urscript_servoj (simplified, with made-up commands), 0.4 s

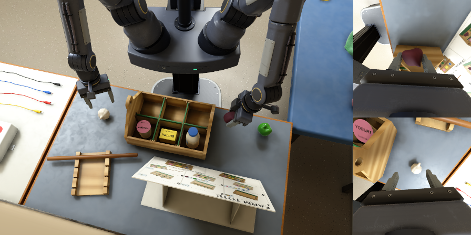R joints -1 19 -26 129 -16 19 -30, 348 -312 941, 14 3 -99, 35 -94 3, 75. L joints -8 33 -21 114 16 39 55, 398 188 940, -7 -33 -94, 98 -21 1, 53. Torso joints 590. Base. Camera 860 35 1892, -43 -5 -90, -5 100 -3
right: servoj([-0.0237, 0.3395, -0.4601, 2.2556, -0.2778, 0.3272, -0.5290])
right: rq_move(82)
left: servoj([-0.1373, 0.5843, -0.3653, 1.9857, 0.2858, 0.6858, 0.9622])
left: rq_move(132)
set_torso([0.590])
set_base([0.000, 0.000, 0.0000])

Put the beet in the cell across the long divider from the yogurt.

right: servoj([0.2452, 0.4530, -0.3114, 2.2029, -0.2766, 0.2859, -0.8386])
left: servoj([-0.3633, 0.3947, -0.4177, 1.9911, 0.1949, 0.8621, 1.2096])
left: rq_move(137)
